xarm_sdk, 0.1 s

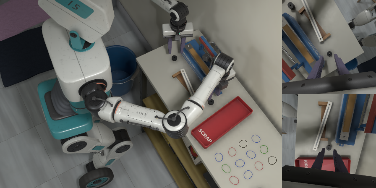R 531 -297 78, 0 2 -100, 99 14 0, 32. L 476 -25 77, 0 -3 -100, -95 31 -1, 42. Base. Camera -54 -969 1620, 17 45 -88, 93 -37 -1
right.set_servo_cartesian([531.5, -297.1, 78.1, 179.8, -0.9, 97.9])
right.set_gripper_position(213)
left.set_servo_cartesian([476.2, -25.5, 76.5, -179.5, -1.9, -107.8])
left.set_gripper_position(281)
base.move(0.0, 0.0, 0.0)

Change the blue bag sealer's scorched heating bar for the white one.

right.set_servo_cartesian([534.0, -290.9, 105.5, 179.6, -7.5, 97.8])
left.set_servo_cartesian([491.4, -24.6, 101.7, -177.8, -12.5, -102.8])
base.move(0.0, -0.1, 0.0)
